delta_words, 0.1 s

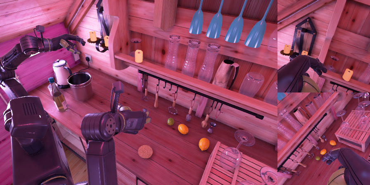R -24 454 428, -16 50 85, 94 35 -3, 78, tips 15 1 125, 24 94 126, 6 94 125, -10 40 65, -21 39 59. L -296 401 812, 86 50 6, -6 21 -97, 57, tips 15 -10 124, 24 -81 125, 6 -84 125, -10 -40 66, -22 -39 60. Camera 1001, 0 66 75, 100 0 0

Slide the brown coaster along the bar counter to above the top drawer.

R right 16 down 52 away 8 tipnear 1 ccw 6 tipright 4 close 4t500502500i500500500m500499500r500500500l500500500 L right 18 down 5 away 9 tipaway 6 ccw 2 tipleft 3 close 7t500497500i500503500m501505500r500500500l500500500
